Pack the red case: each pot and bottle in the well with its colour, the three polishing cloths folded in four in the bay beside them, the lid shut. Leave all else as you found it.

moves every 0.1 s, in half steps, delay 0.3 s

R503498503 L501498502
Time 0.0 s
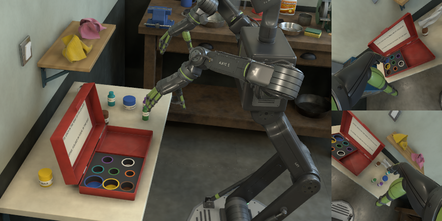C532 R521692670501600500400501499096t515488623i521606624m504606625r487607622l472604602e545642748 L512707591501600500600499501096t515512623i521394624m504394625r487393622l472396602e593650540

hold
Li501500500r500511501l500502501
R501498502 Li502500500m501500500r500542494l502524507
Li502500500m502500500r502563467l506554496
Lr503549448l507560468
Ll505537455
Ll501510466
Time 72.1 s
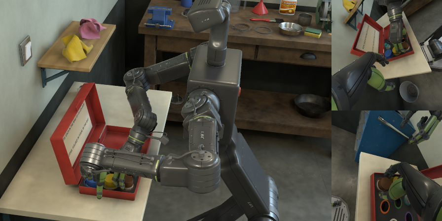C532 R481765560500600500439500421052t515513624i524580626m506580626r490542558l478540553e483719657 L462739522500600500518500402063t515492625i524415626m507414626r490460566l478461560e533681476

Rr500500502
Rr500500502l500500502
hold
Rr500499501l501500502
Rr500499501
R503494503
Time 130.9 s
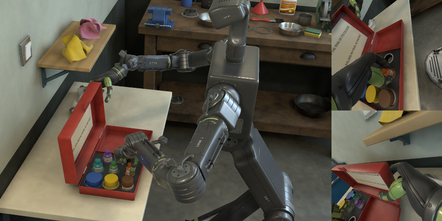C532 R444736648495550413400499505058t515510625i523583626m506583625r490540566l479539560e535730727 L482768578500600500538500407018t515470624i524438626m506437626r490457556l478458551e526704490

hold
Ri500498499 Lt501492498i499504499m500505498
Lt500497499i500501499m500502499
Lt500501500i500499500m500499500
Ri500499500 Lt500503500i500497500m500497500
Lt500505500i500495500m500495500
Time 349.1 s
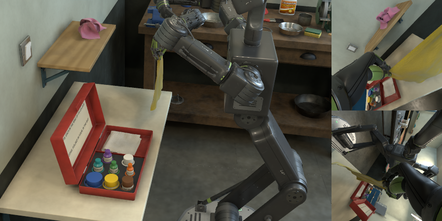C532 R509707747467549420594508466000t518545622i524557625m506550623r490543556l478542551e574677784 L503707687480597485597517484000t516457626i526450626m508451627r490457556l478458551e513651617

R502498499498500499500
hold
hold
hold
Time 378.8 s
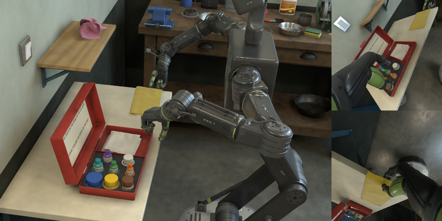C532 R494779751467516407499598517013t516536623i523563625m506564624r490540565l479539559e573702784 L503726577494600506571509430040t515480625i523426625m506426625r490460566l478460559e588687520

Rt500499500
R501498498
hold
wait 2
Rt501503499i500498499m500499499
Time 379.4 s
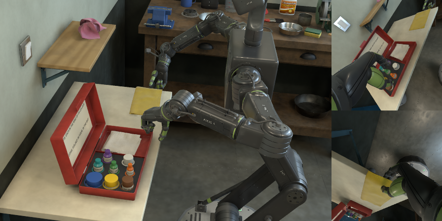C532 R494779751466516407499598517018t515530625i523564626m506564625r490540566l479539560e573702784 L503726577494600506571509430040t515480625i523426625m506426625r490460566l478460559e588687520

Rt501509498i500495499m500496499r500501499l500500499
Rt500503500i500499500m500499500r500501500
Rt501507498i500497499m500497499r500500499l500500499
Rt500497501i500500501m500499501r500500501l500500501
Rt500502500i500498500m500498500r499500500l501500500
Rt499499501m500498500r500500501l500500501
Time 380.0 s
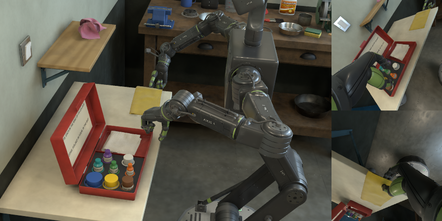C532 R494779751467516407499598517008t516538623i523560625m506560624r490540565l479539559e573702784 L503726577494600506571509430040t515480625i523426625m506426625r490460566l478460559e588687520

Rt500503499i500498499l501500500
Rt500499500i500498500m500498500
Rt500504499i500499500m500499500l500500499
Rt501509497i499496499m500496498r500500497l500500497
Rt500499501i500500501m500500501r499500500l500499500
Rt500501500i500499500m500498500l500500501
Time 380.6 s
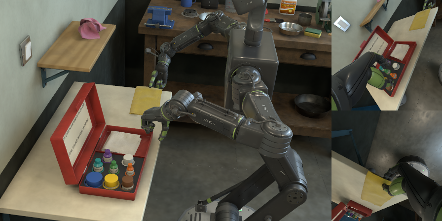C532 R494779751467516407499598517006t515537623i523558625m506558625r490540566l479539560e573702784 L503726577494600506571509430040t515480625i523426625m506426625r490460566l478460559e588687520

Rt501508497i499495498m500495498r500501498l500501499
Rt502515495i499492497m499492497r500500497l501500497
Rr500500497l501500497
Rr500500497l501501498
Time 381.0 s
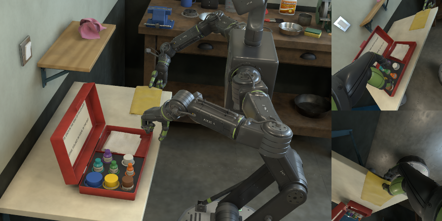C532 R494779751467516407499598517002t515539623i523557625m506556625r490540566l479539559e573702784 L503726577494600506571509430040t515480625i523426625m506426625r490460566l478460559e588687520

Ri499492498m500493497l500500498
Ri498492497r500500497l500500498
Rt501514494i498491497l500500498
Rt501515494m500492496r500501497l500501498
Rl500501498
Rr500501498l500501498
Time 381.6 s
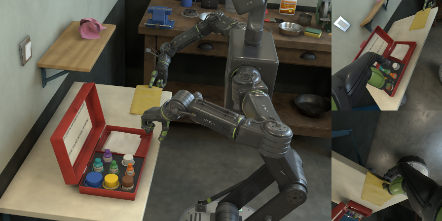C532 R494779751467516407499598517000t515540624i523556625m506555625r490540560l479540554e573702784 L503726577494600506571509430040t515480625i523426625m506426625r490460566l478460559e588687520

R502496501r500501498
R502492501504500499500l500501499
R501488498508500500500r500501499
R501486498508500500500r499501499
R501484498511500499500
R501482498513500499500
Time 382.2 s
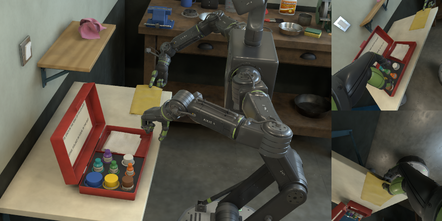C532 R494779751467516407500598518000t516540624i523556625m507555625r490542556l478541551e574702785 L503726577494600506571509430040t515480625i523426625m506426625r490460566l478460559e588687520

R501480496515500500500r500501500
R502480494516500500500
R500478492520500501500
R499478489523500500500
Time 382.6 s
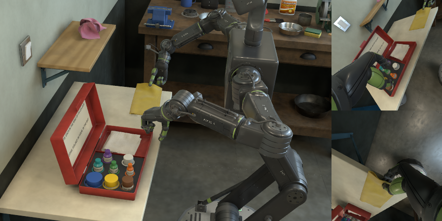C532 R494776751467525409500596526000t516540624i523556625m507555625r489543556l478542551e576699785 L503726577494600506571509430040t515480625i523426625m506426625r490460566l478460559e588687520

R499476487525500500500
R500476485527500501500
R498476485527500499500
R498476483527500499500
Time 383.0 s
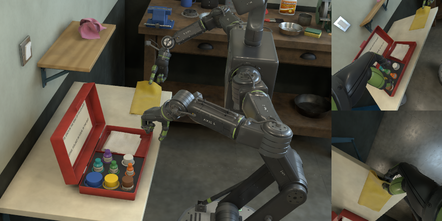C532 R494773750467536413500593538000t516540624i523556625m507555625r490543556l478542551e579696786 L503726577494600506571509430040t515480625i523426625m506426625r490460566l478460559e588687520

R499476479529500500500
R498476477531500500500
R497474474531500500500
R497474474531500502500e472488497
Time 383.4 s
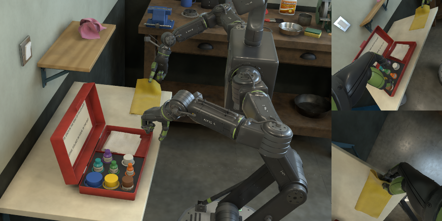C532 R494769747467552421500583555000t516540624i523556625m507555625r490543556l478542551e580693786 L503726577494600506571509430040t515480625i523426625m506426625r490460566l478460559e588687520

R499474473531500502500e466486495
R499474473531500500500e459488491
R499476473531500500500e454488487
R500478471531500500500
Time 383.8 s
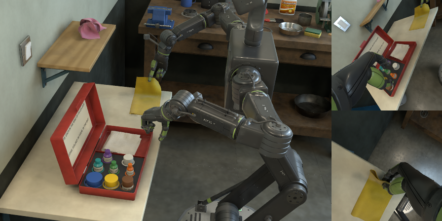C532 R494764743467568435500569573000t516540624i523556625m507555625r490543556l478542551e576691786 L503726577494600506571509430040t515480625i523426625m506426625r490460566l478460559e588687520

R498480468529500500500
R499484466529500500500
R499486465529500500500
R500488463529500500500
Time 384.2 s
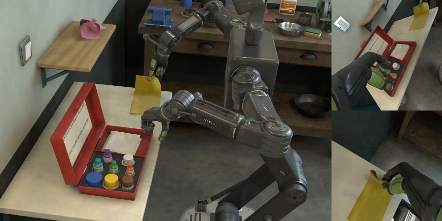C532 R494760738466581452499550587000t516540624i523556625m507555625r490543556l478542551e566689783 L503726577494600506571509430040t515480625i523426625m506426625r490460566l478460559e588686520

R498490462529500502500
R498490462529500502500
R500492461529500500500
R500494463527500499500
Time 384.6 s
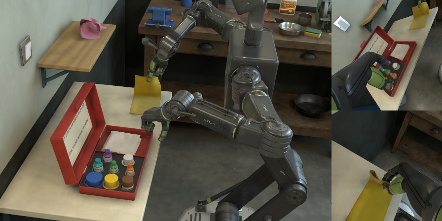C532 R493757730467591474499527596000t516540623i523556625m507555625r490543556l478542551e552687777 L503727577494600506571509430040t515480625i523426625m506426625r490460566l478460559e588686520

R500498461525500500500e434492437
R500502461523500500500e436482429
R498504462521500499500e442482424
R498508462520500501500e447484421
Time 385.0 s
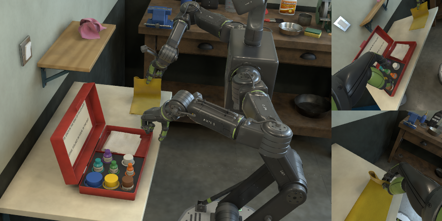C532 R493755724466594492499509600000t516540623i523556625m507555625r490543556l478542551e536686766 L503727577494600506571509430040t515480625i523426625m506426625r490460566l478460559e588686520

R500510463518500501500e453486421
R502510463516500500500e458486416
R501512465516500500500e464488418
R501512467515500500500e471492422
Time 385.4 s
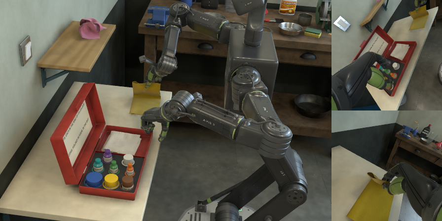C532 R492757715466594509499489599000t516540623i523556625m507555625r490543556l478542551e524683750 L503727577494600506571509430040t515480625i523426625m506426625r490460566l478460559e588687520

R500514471513500499500e478500430
R501516473511500499500e483512441
R500518475510500501500
R501518480508500500500
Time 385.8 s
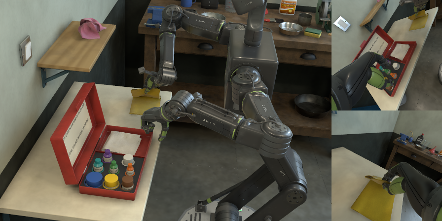C532 R491759707466591521499477597000t516540623i523556625m507555625r490543556l478542551e516680733 L503727577494600506571509430040t515480625i523426625m506426625r490460566l478460559e588687520

R501514482508500500500
R502512486
R501508490504500501500
R501504496
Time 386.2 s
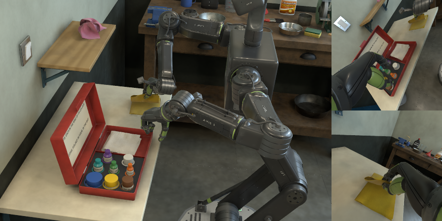C532 R491763702466590528499470595000t516540623i523556625m507555625r490543556l478542551e513683722 L503727577494600506571509430040t515480625i523426625m506426625r490460566l478460559e588687520

hold
hold
hold
R502498501
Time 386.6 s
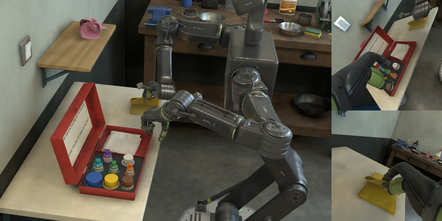C532 R491765699466588532499466594000t516540623i523556625m507555625r490543556l478542551e512686718 L503727577494600507571509430040t515480625i523426625m506426625r490460566l478460559e588687520

hold
R504496501
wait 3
R502500501
R501504498502500501500
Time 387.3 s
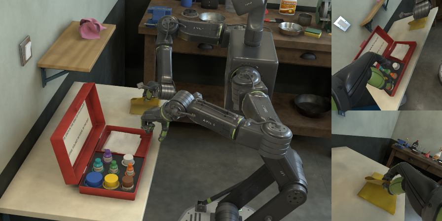C532 R491765699466588531499466594000t516540623i523556625m507555625r490543556l478542551e512686718 L503727577494600507571509430040t515480625i523426625m506426625r490460566l478460559e588687520

R502508494
R501510490502500501500
R501510488502500501500
R501512488504500499500
R501514490
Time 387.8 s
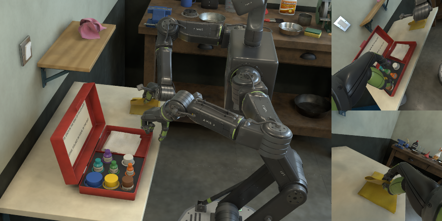C532 R491767698466588532499465594000t516540623i523556625m507555625r490543556l478542551e512687717 L503727577494600506571509430040t515480625i523426625m506426625r490460566l478460559e588687520

R503514490
R502512494
R501510496
R501508496
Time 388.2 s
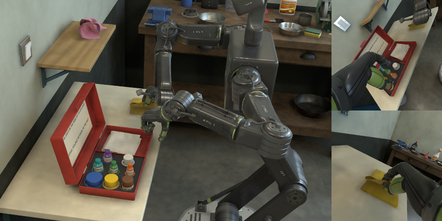C532 R491770696466587534499463593000t516540623i523556625m507555625r490543556l478542551e512690712 L503727577494600507571509430040t515480625i523426625m506426625r490460566l478460559e588687520

R501506496
R502504499
R502502501
hold
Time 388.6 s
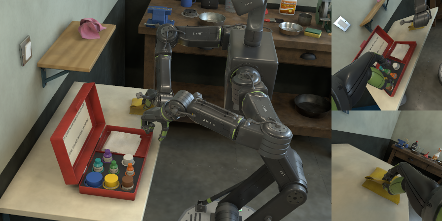C532 R491772694466587534499463593000t516540623i523556625m507555625r490543556l478542551e511693711 L503727577494600506571509430040t515480625i523426625m506426625r490460566l478460559e588687520

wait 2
Rt501513495i499492497m499494497r500500501l500500501
R502498501t500507498i499495498m499497498r500499502l501498502
Rt499497500i500501499m499503500r500499505l501499504
R502498499t499494501i500503500m500504500r500498505l501498504
R503496497t499491501i500506500m500506500l500499503
R501496496t500494501r500500502e501512498
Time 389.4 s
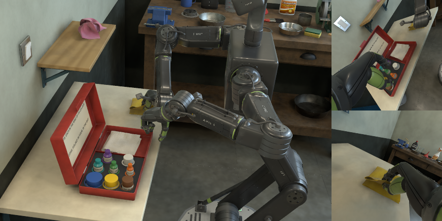C532 R491773694466588534499463593001t516540624i524556625m507555625r490543557l478541552e511693710 L503727577494600507571509430040t515480625i523426625m506426625r490460566l478460559e588687520

R501496498t500495500i500505500m500505500r500500502l500500502e501514504
R501496498r500500502e501508498
R501496498t500496500i500504500m500504500r500500502l501500502
R503496497r500500502
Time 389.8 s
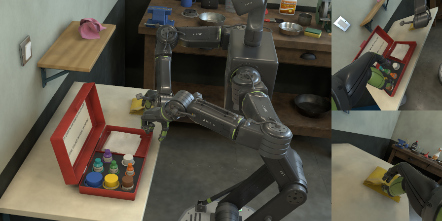C532 R491772693466587534499463593014t515532625i524561625m506561625r490541562l478540556e512694710 L503727577494600507571509430040t515480625i523426625m506426625r490460566l478460559e588687520

R503496497t500495500i500504500m500504500l500500502
R501496496l500500501e501510498
R501496496t500496500i500504500m500504500r500499501e501512498
R503496497
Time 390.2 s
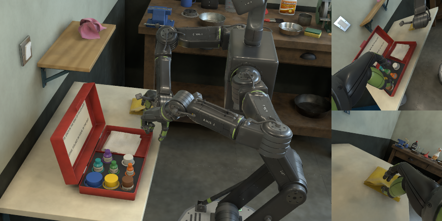C532 R490772692466588534499463593022t515528624i524566625m506566625r490541564l479539558e512695710 L503727577494600507571509430040t515480625i523426625m506426625r490460566l478460559e588686520

R501494496t500498500m500502500
R501492498
R501490498t500498500i500501500m500501500
R503486497
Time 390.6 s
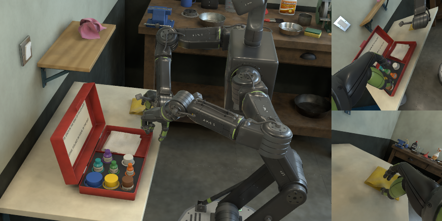C532 R491772691466588534499463593031t515524624i524570625m506570625r490540566l478539559e512696710 L503727577494600506571509430040t515480625i523426625m506426625r490460566l478460559e588686520

R503484497i500501500m500502500
R502482499
R502482501e499482496
R501482504498500501500e499472498
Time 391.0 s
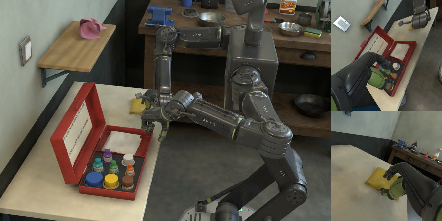C532 R490770690466588534499463593034t514522624i524571625m507571625r490540566l478539559e512695710 L503727577494600507571509430040t515480625i523426625m506426625r490460566l478460559e588686520

R502482509496500501500e500470506
R502480515492500500500e501470513
R502480521490500499500e502468523 Le498500501
R503482526490500499500
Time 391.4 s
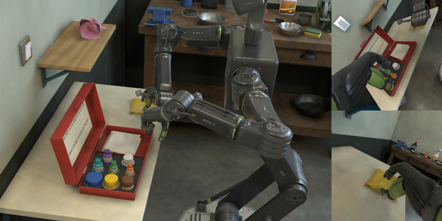C532 R490767690466588534499463593036t514522624i524572625m507573625r490540566l478539559e511691709 L503727577494600507571509430040t515480625i523426625m506426625r490460566l478460559e588687520

R505486526490500499500
R504482522489500501500
R504486518492500500500
R501492511
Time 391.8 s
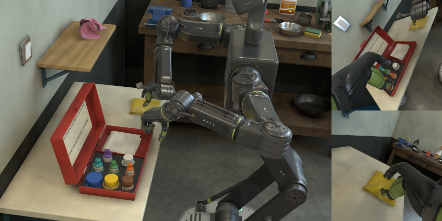C532 R490763693466589529499469595036t514522624i524572625m507573625r490540566l478539559e512685715 L503727577494600506571509430040t515480625i523426625m506426625r490460566l478460559e588687520

R500494508498500499500
hold
hold
hold
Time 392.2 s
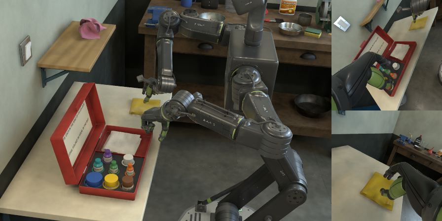C532 R491760697466591523499475597036t514522624i524572625m507573625r490540566l478539559e513681721 L503727577494600506571509430040t515480625i523426625m506426625r490460566l478460559e588687520

R503500505t501497500i500503500m500502500
R504502509t501494500i500506500m500505500
R504506518498500501500i500505500
R502508523t500495500i500505500m500505500
R502510530
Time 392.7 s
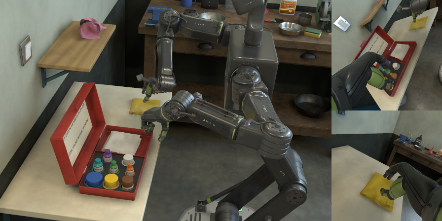C532 R491760697466591522499476597037t515521624i524573625m507573625r490540566l478539559e513681722 L503727577494600507571509430040t515480625i523426625m506426625r490460566l478460559e588687520

R503512534498500499500t500495500i500505500m500504500
R503512536i500503500
R503512536498500499500t500495500i500504500m500504500
R503512536
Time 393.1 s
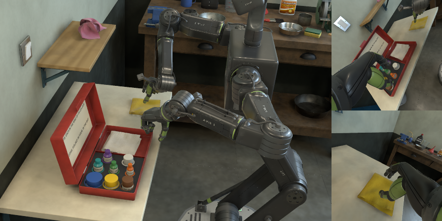C532 R491762701466591521499477597050t515515624i524579625m507579625r490540566l478539559e514681726 L503727577494600506571509430040t515480625i523426625m506426625r490460566l478460559e588687520

R503512534498500501500t500497500i500503500m500503500
R502512530
R501512525498502499500t500498500i500503500m500503500
R503512519t500498500i500502500
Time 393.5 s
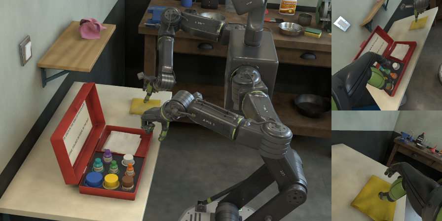C532 R491765709466592520499478598059t515510624i524584625m507584625r490540566l478539559e516682732 L503727577494600507571509430040t515480625i523426625m506426625r490460566l478460559e588687520

R502512515498500499500t500497500i500502500m500503500
R502512509t500498500
R502512507t500498500i500502500m500502500
R502512507
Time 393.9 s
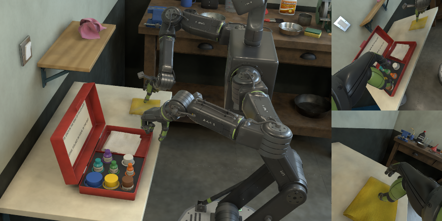C532 R491768714466592519499479598064t515508624i524586625m507586625r490540566l478539559e517683736 L503727577494600507571509430040t515480625i523426625m506426625r490460566l478460559e588687520

R502512507498500501500
R503510505
R503508505
R501504504
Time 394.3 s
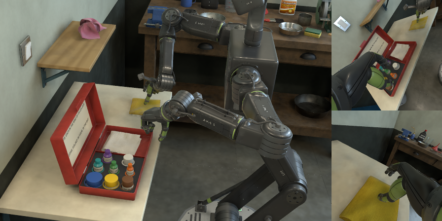C532 R491771715466592519499480598068t515505624i524588625m507589625r490540566l478539559e517684737 L503727577494600507571509430040t515480625i523426625m506426625r490460566l478460559e588687520

R501502502
hold
hold
hold
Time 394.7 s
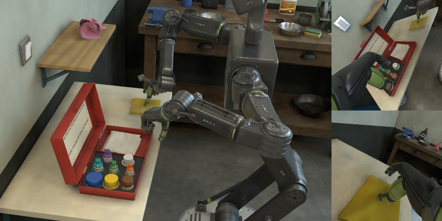C532 R491773716466592518499481598069t515505624i524589625m507589625r490540566l478539559e517686737 L503727577494600506571509430040t515480625i523426625m506426625r490460566l478460559e588687520

R503500505t500497500i500503500m500503500
R502498509t500494500i500506500m500505500
R502498515498500499500i500505500
R503498519t500494500i500505500m500505500
R504498522t500495499
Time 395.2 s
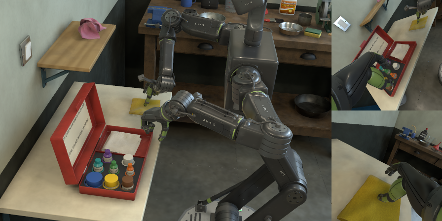C532 R491774716466592518499481598070t515505624i524589625m507589625r490540566l478539559e517686737 L503727577494600507571509430040t515480625i523426625m506426625r490460566l478460559e588687520

R505498526t500494499i500504500m499504500
R505498528
R503498528498500501500t500498500i500503500m500503500
R503498528
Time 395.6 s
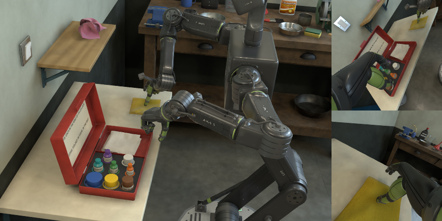C532 R491774719466593517499482598084t515497624i524596625m507596625r490540566l478539559e519685740 L503727577494600507571509430040t515480625i523426625m506426625r490460566l478460559e588687520

R505498528498500499500t500500501i500502500m500503500e515502527
R505498528498500499500e520510534
R505500528t500499500i500502500m500503500e521510537
R505498528e520508532
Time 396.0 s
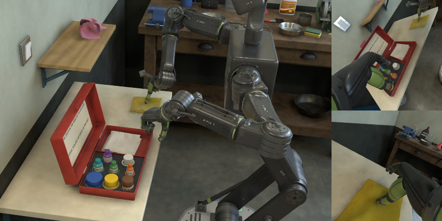C532 R492773725466593516499483599093t515492624i524601625m506600625r490540566l478539559e521684745 L503727577494600507571509430040t515480625i523426625m506426625r490460566l478460559e588687520

R505500528498500499500t500498499i500502499m500503500e521508530
R505500528e523508531
R505498528498500501500m500501500e523508529
R506498524498500501500i500503499e522508527
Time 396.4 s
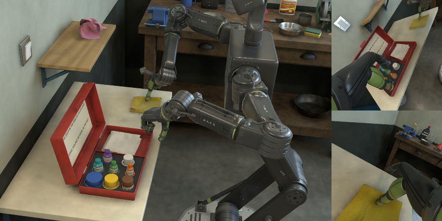C532 R492773731466593515499484599096t515491624i524603625m506603625r490540566l478539559e525685753 L503727577494600507571509430040t515480625i523426625m506426625r490460566l478460559e588687520

R502496521e520508524
R502500517e512504516 Le498496501
R503500511
hold
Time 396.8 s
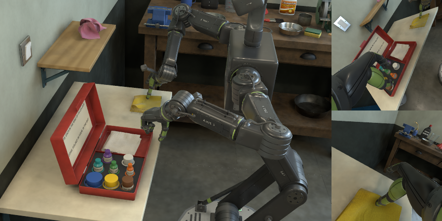C532 R493773736466593513499486599096t515489623i524601626m506605625r490540566l478539559e530687759 L503726577494600507571509430040t515480625i523426625m506426625r490460566l478460559e588687520

hold
hold
hold
R502496501t500502501i500501500m500498500
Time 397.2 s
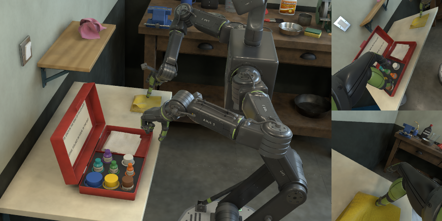C532 R493774739466593513499486599096t515489623i524602625m506605625r490540566l478539559e532687761 L503727577494600507571509430040t515480625i523426625m506426625r490460566l478460559e588687520

R502494501t500505501i500499500m500499500
R502490499t500503501i500500499m500497500
R503486497502500501500t500503500i500497500m500496500
R503484495t500506501
R502482492502500501500t500502500i500497500m500497500
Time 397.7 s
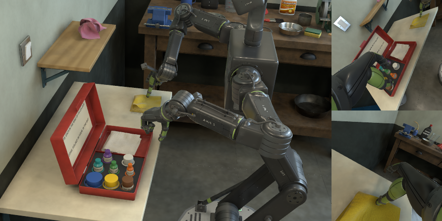C532 R493773739466593513499486599096t515491624i524602625m506603625r490540566l478539559e532687761 L503727577494600506571509430040t515480625i523426625m506426625r490460566l478460559e588687520

R503482488504500501500t500504501i500497501m500497501
R504484485t499500500i500498500m500497500
R503488480502500499500t500504500i500498500m500497500
R501490473502500499500t500501500i500498500
